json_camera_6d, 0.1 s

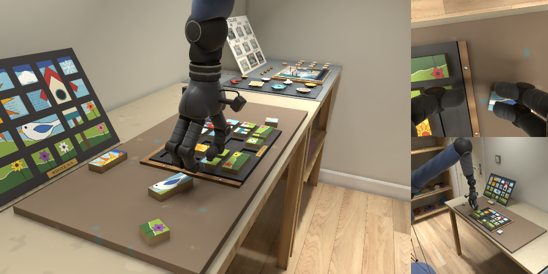R -8 54 738, -4 93 37, -58 28 -76, 38, tips 0 -31 159, 15 29 160, -15 30 160. Base. Camera 1190, 3 -93 -38
{"arm": {"position": [-0.008, 0.054, 0.738], "rotation": [0.811, 0.244, -0.532, -0.584, 0.280, -0.762], "gripper": 0.038, "thumb": [0.000, -0.031, 0.159], "index": [0.015, 0.029, 0.160], "middle": [-0.015, 0.030, 0.160]}, "base": [0.000, 0.000, 0.000]}

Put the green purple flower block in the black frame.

{"arm": {"position": [-0.033, 0.077, 0.678], "rotation": [0.740, 0.269, -0.617, -0.672, 0.245, -0.699], "gripper": 0.038, "thumb": [0.000, -0.031, 0.159], "index": [0.015, 0.029, 0.160], "middle": [-0.015, 0.030, 0.160]}, "base": [0.000, 0.000, 0.000]}
